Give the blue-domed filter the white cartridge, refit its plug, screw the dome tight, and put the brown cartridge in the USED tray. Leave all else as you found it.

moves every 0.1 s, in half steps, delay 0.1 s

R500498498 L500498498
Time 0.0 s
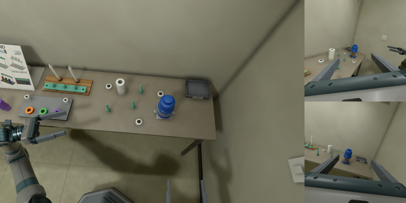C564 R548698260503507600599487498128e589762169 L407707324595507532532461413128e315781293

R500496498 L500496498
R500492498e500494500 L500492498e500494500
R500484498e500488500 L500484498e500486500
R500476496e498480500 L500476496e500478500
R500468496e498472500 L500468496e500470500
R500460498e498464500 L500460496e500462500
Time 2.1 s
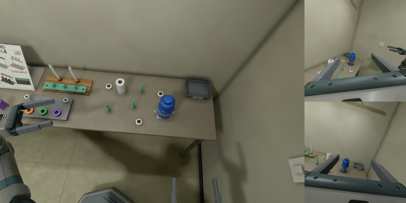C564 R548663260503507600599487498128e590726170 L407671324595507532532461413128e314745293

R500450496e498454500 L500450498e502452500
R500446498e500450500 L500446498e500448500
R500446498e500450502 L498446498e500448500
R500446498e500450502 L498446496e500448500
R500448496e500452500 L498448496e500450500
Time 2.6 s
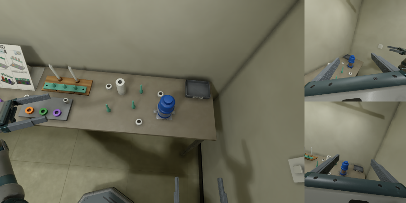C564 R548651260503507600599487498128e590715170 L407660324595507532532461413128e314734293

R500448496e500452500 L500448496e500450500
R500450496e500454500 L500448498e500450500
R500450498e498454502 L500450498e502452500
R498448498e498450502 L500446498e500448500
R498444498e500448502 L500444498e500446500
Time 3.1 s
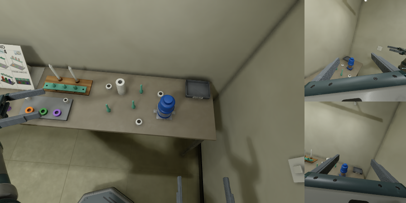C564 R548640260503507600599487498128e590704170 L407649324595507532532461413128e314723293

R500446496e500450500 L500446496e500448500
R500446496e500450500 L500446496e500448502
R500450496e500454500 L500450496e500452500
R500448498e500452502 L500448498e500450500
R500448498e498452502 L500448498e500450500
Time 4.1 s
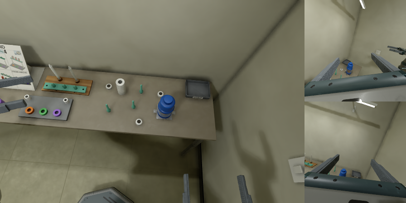C564 R548618260503507600599487498128e590682170 L407627324595507532532461413128e314701293

R500446498e500450502 L500444498e500448500
R500446498e500450500 L498446498e500448500
R500450498e498454500 L498450498e502452500
R500456496e498460496 L500456496e504460498
R498464496e496468496 L500464496e506466497
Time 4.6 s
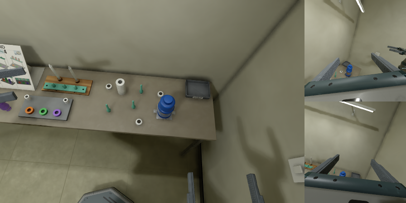C564 R548607260503507600599487498128e590670170 L407615325595507532532461413128e314689293

R498474496e498476498 L500472496e504476498
R500482496e498486500 L500480496e502482500
Re498494504
hold
hold
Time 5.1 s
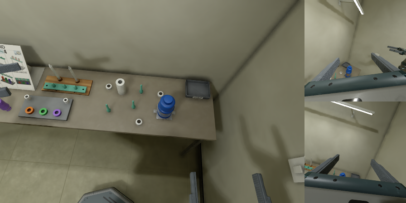C564 R548601260503507600599487498128e589665169 L407610324595507532532461413128e315684293

B501500500
B507502500
B519505500
B533509501
B543512501
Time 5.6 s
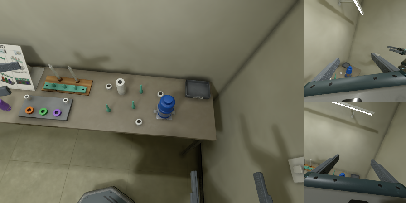C564 R549601261503506600599486497128e590665173 L407609326595507532532462413128e316684296

B550514501
R501500508 B552514500
B550514501
B543512501
B533509501
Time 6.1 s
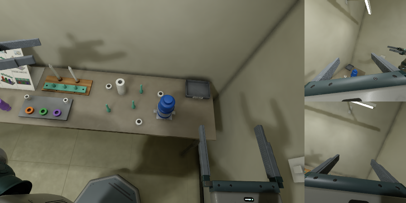C564 R557602290503507600599487498128e598665199 L416611354594507532532461414128e324684321

B520505500
hold
hold
hold
hold
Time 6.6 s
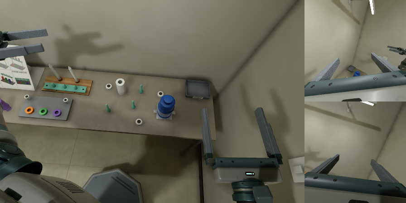C564 R559601299503507600599487498128e601665208 L418610362594507532532461414128e326684330

hold
hold
hold
hold
hold
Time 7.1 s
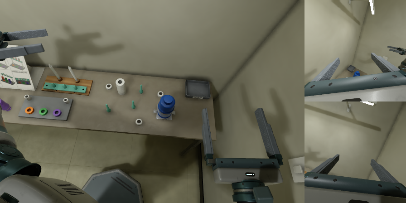C564 R560601299503507600599487498128e601665209 L418610363594507532532461414128e326684330

hold
hold
hold
R505522508496498500460 L520514498511502511460
R510546517492494501460 L540530499522504522460
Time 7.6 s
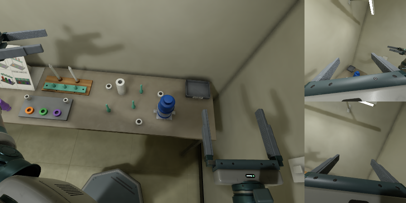C564 R559601298503507600599487498128e601665208 L418610362594507532532461414128e326684330

R517576529488492499461 L568552498535506537460
R523598538484490499500 L586564498544510546481
R526610544482488500500 L598574499549514552500
R526614546482486500500 L598576499551516552500
R521596538484488499500 L582566499542516545500
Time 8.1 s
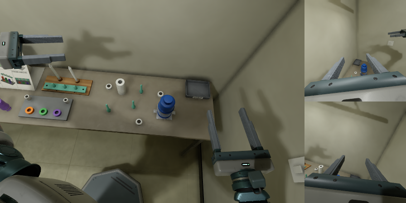C564 R563617305497516599599486505083e597676205 L432621363592524531533493406083e323674333

R517576529488492499500 L562552497533516535500
R512558521490494499500 L548540498527514528500
R510552517490494501500 L540536499524512524500e508436523
R510554519490494501500 L542538500524514524500e542478545
R514562525490494499500 L550542500525516528500
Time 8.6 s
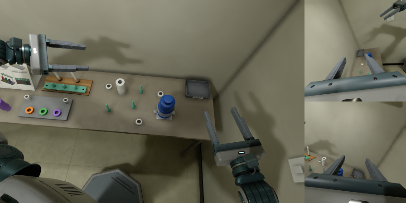C564 R567634313490526596598487514083e594685201 L447633363586541529520525405076e319653336

R517570529488494499500 L560546501527520532500
R519578530486492499500 L568550500529524536500
R521592534484490499500 L580560499536530541500
R524606540482488500500 L590570498540536549500
R526616544482488500500 L598576497543542552500
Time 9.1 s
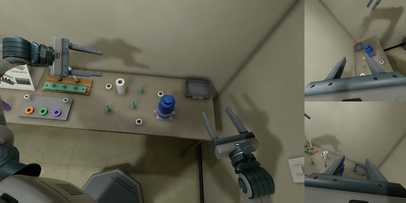C564 R571650320485535592597489520083e591690201 L460644364579555526497547412076e339657352

R526620546480486500500 L602578497541546553500
R526622546480486500500e483526534 L602580497537550551500
R526620546480486500500 L600580497534552549500
R526618546480488500500 L596578500532554549500
R526618546480488498500 L596576500530558548500
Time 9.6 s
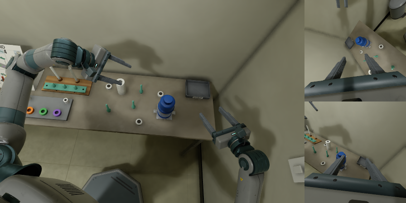C564 R577677330475548584594493532083e588695205 L482661364562576520448559438076e373659366

R526616546480488498500 L596576500526560546500
R524612544480488498500 L598578497522562546500
R521600538482490500500 L596578500520564544500
R519586532484492499500 L596576500516566543500
R514566525488494499500 L596574500512568541500
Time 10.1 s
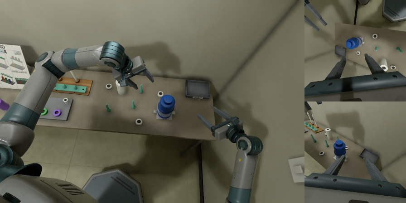C564 R582702340468560573591498542083e585697215 L504679364539591513411541482076e403656370

R510548517492494499500 L596572498509568539500
R505526510 L594572500505568538500
L590568498503566534500
L580562499499560530500
L568552500498552524500
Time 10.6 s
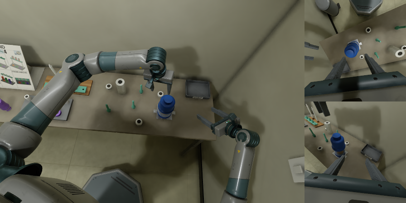C564 R585712344465564568589500546083e584697221 L525695365514599504406512532076e434651364

L552540501498540518500
L536528501497528512500
L520516500499516506500
L506506499
L498500500500502498500
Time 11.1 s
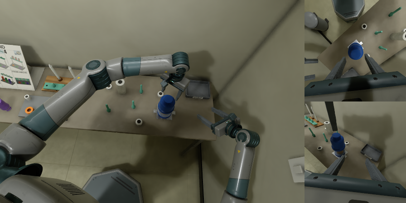C564 R585712344465564568589500546083e584697221 L537704365499600500419500558076e453648355

hold
hold
L498498498
hold
R496496498
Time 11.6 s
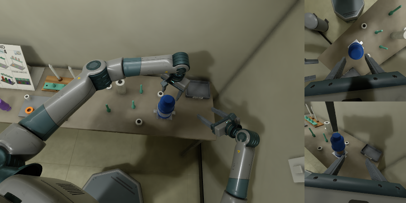C564 R585712344465564568589500546083e584697221 L537704365500600500419500559076e453649355

L496496496
hold
R496496498
hold
hold
L494516503
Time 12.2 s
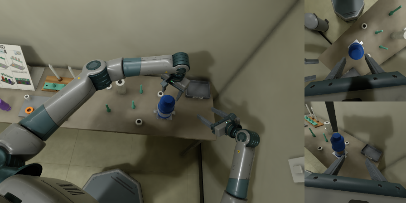C564 R585712344465564568589500545083e584697221 L537704364500600500419500559076e453649355

L492536503
L492554505
L492560503
L494558503
L494554501
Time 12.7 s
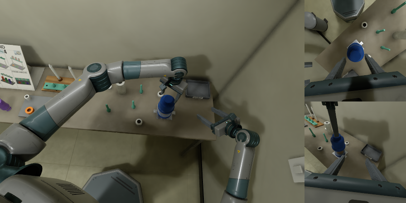C564 R585712344465564568589500545083e584697221 L537713365500600500419500559076e452653355

L496544500
L496536498
hold
hold
L498500498
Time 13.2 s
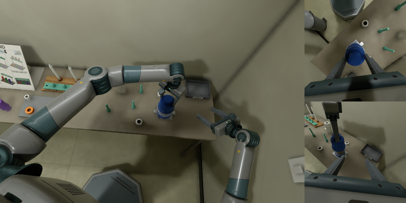C564 R585712344465564568589500545083e584697221 L536722365500600500419500559076e451658354

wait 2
L496498500500500500460
L496498500500500500460
L496498500500500500460
L496498500500500500490
L496498500500494500490
L496498500500482500490e507508493
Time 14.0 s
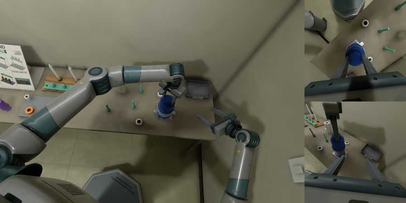C564 R585712344465564568589500545083e584697221 L537722365500600500419500559050e452658354

L496498500500462500500
L496498500500438500500
L496498500500410500500
L496498500500386500500
L496498500500370500500e509518489
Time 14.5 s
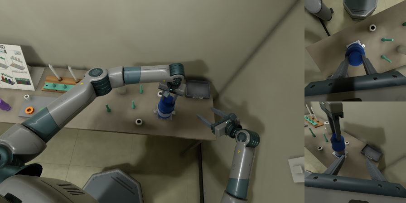C564 R585712344465564568589500545083e584697221 L537722365500600500403500524050e452659353

L496496500500364500500
L496496500500362500500
L496498500500362500500
L496498500500362500500e511520487
L494496501500362500500
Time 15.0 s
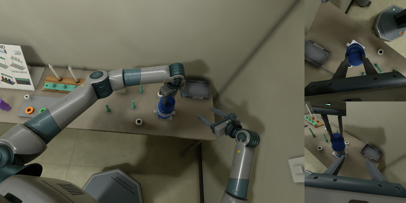C564 R585712344465564568589500545083e584697221 L537722365500600500429500430050e452663352

L494496501500362500500
L494496501500362500500
L494496499500362500500e515522483
L494496499500362500500
L494496499500362500500
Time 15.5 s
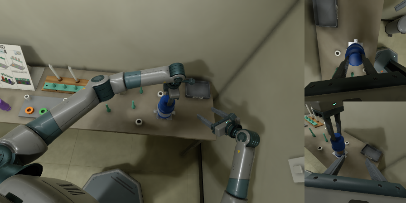C564 R585712344465564568589500545083e584697221 L537722366500600500523500403050e453668350

L494496499500362500500
L494496499500362500500
L494498499500362500500e518524478
L496498498500360500500
L496496498500360500500
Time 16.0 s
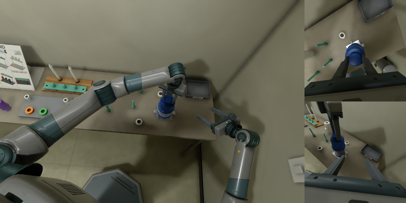C564 R585712344465564568589500545083e584697221 L537721366500600500596500471050e455673347

L496496498500362498500
L496496498500362498500e522522474
L496496498500362498500
L496496498500362498500
L496498498500374498500
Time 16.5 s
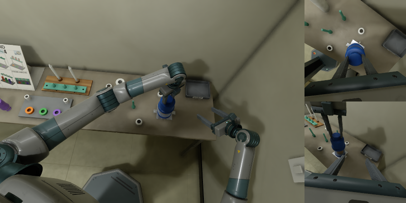C564 R585712344465564568589500546083e584697221 L537721366500600500574500568050e458678342

L496498498500396498500e507502493
L496498498500428500500
L496498498500462500500e499488508
hold
hold
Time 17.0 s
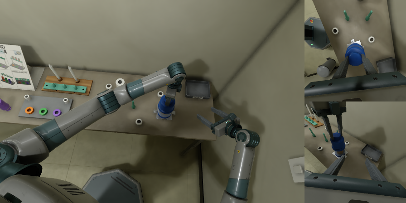C564 R585712344465564568589500546083e584697221 L536721366500600500522500598050e459680340

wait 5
L494498499
hold
hold
L496498498500508500512
L496498498500518500500e495486508
L496496500502540498500e486470527
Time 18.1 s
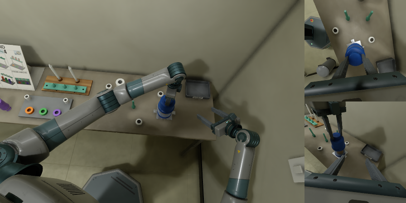C564 R585712344465564568589500545083e584697221 L536721366500600500522500598062e459680340

L496496502502564498500e480450542
L496496502500590500500e479444540
L496498500498610500500
L496498498498624500500
L496498498500628500500
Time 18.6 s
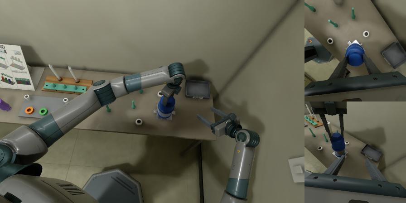C564 R585712344465564568589500546083e584697221 L536721366500600501567500574062e455672347

L498496498500630500500
L498496498500630500500
L496498498498630500500
L496498500498628500500
L496498500500628498500
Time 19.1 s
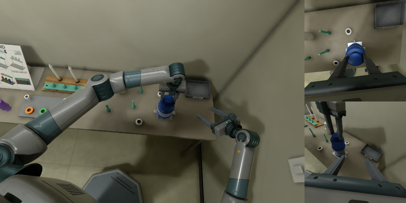C564 R585712344465564568589500545083e584697221 L536721366499600500599501487062e453666351

L498498500500628498500
L498496498500630498500
L496498498500630500500e504486502
L496498498500630500500
L496498498500630500500
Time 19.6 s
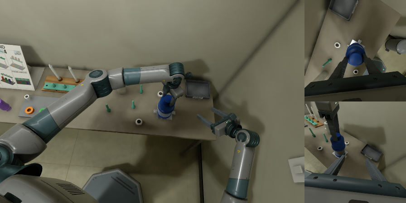C564 R585712344465564568589500546083e584697221 L536721366500600500545500411062e452661353

L496496498500630500500
L496496498500630500500
L498498498500630500500
L498498498500628500500
L498498498500628500500
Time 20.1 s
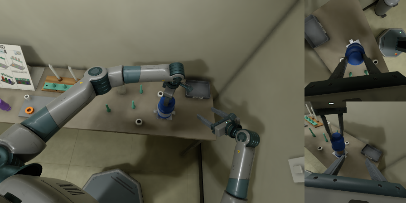C564 R585712344465564568589500545083e584697221 L536721366500600500452500413062e451658354

L496498498500630500500e506492499
L496496500500630500500
L496498500500630500500
L496496498500630500500
L498498498500630500500
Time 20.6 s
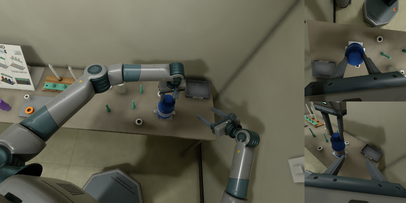C564 R585712344465564568589500545083e584697221 L536721366500600500400500491062e451655355

L498498498500630500500
L496498498500626500500
L496496498500608500500
L496498500500586500500
L498498498500554500500
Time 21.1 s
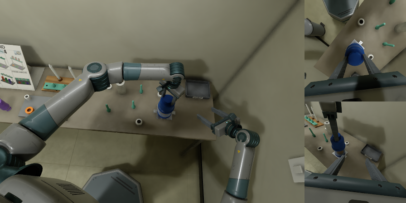C564 R585712344465564568589500545083e584697221 L536721366500600500434500575062e451652355

hold
L496498498
hold
hold
hold
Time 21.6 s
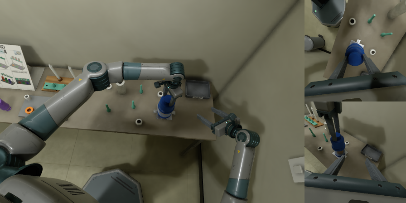C564 R585712344465564568589500545083e584697221 L536721366500600500453500588062e451652355

L496498498500500500460
L498498498500500500460
L496498502500500500460
L496498502502500500490
L496498502502498500490
L496498502500488500490
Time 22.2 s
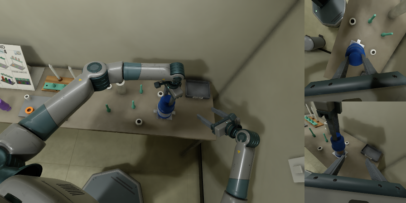C564 R585712344465564568589500545083e584697221 L536721366500600500453500588049e451652355

L496498502500474500500
L496498502500450500500e507512493
L496498502500428500500
L496498502500404500500
L494496503500386500500
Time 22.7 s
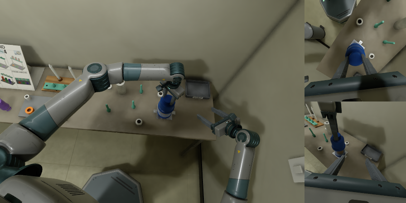C564 R585712344465564568589500545083e584697221 L537721365500600500428500570049e451653355

L494496503500376500500
L494496503500372500500
L494496503500370500500
L494496503500370500500
L494496503500370500500e509516491
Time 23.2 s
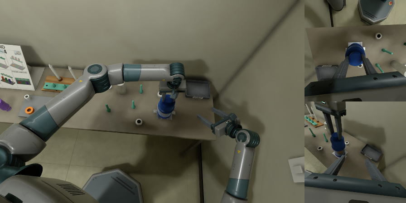C564 R585712344465564568589500545083e584697221 L537721365500600500401500486049e451655355

L494496503500370500500
L494496503500370500500
L492496503500370500500
L492496503500370500500
L492496503500370500500
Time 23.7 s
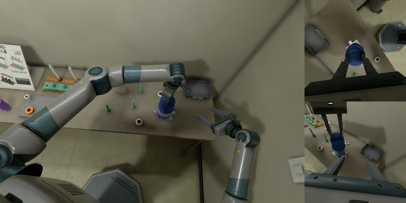C564 R585712344465564568589500545083e584697221 L537721366500600500455500411049e452658354

L492496503500370500500
L492496503500370500500e509518489
L492496501500370500500e509524487
L492496501500370500500e509522487
L492496501500370500500
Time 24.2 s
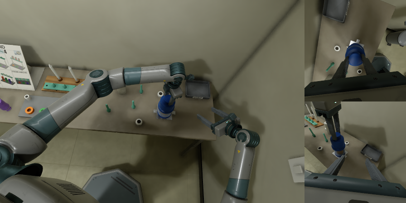C564 R585712344465564568589500545083e584697221 L537721366500600500547500412049e452661353

L492496501500370498500
L492496501500370498500
L492496501500370498500
L494496501500370498500
L494496501500370498500
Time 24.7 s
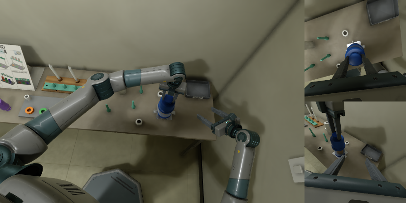C564 R585712344465564568589500545083e584697221 L537721366500600500599500488049e453665351

L494496501500370498500
L494496501500370498500e511526483
L494496501500370498500
L494496501500372498500
L494498501500390498500
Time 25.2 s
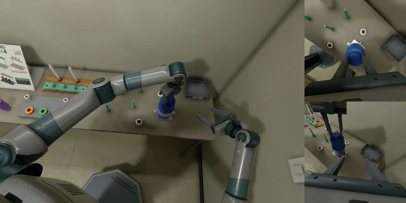C564 R585712344465564568589500546083e584697221 L536720366500600500567500575049e454670348

L494498501500412500500
L496498500502446500500
L496498500502472500500
hold
hold
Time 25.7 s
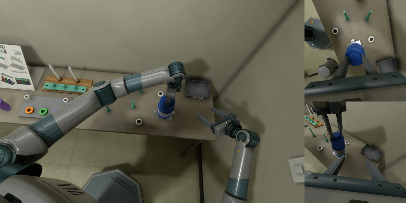C564 R585712344465564568589500546083e584697221 L536720366500600500523500597049e455673346

hold
L494498501502508500513
L496498500502518500500
L496498500500540500500
L498496500500564500500
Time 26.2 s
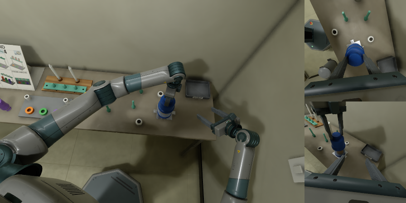C564 R585712344465564568589500546083e584697221 L536720366500600500529500596062e455673347

L498496500500592500500
L496498498500612498500
L496498498500624498500
L496498500500630498500
L498496498500632500500
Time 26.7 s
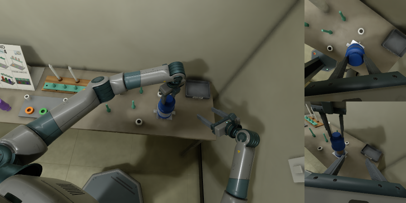C564 R585712344465564568589500546083e584697221 L536720366500600500586500551062e454669349

L498498498500632500500e503478506
L498496498500632500500
L496498498500632500500
L496496500500630500500
L496498498500630500500
